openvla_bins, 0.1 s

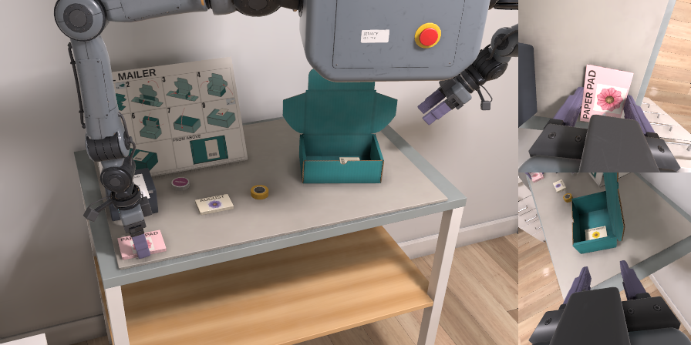R 462 -164 1789, -71 59 39, 0 -55 84, 55. L -286 167 1559, 13 81 58, 32 52 -79, 74. Base. Camera 1016, 0 -84 -55

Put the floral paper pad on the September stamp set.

128 128 128 128 128 128 150 128 127 127 128 128 128 175 128 128 128
